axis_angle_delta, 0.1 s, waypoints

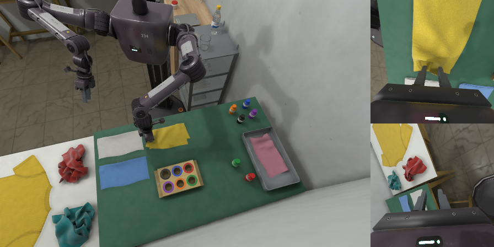R 433 -245 160, 49 -9 -87, -87 -11 -48, 28. L 539 120 30, 0 1 -100, 87 49 0, 29. Base. Camera 911 362 996, -46 -6 -89, -18 98 3

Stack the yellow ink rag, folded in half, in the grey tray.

right position: 0.0 0.0 0.0; rotation: 0.26 -0.63 -0.73 0.6
left position: 0.0 0.0 -1.0; rotation: -0.36 0.92 -0.18 0.2
base: 0.0 0.0 0.0
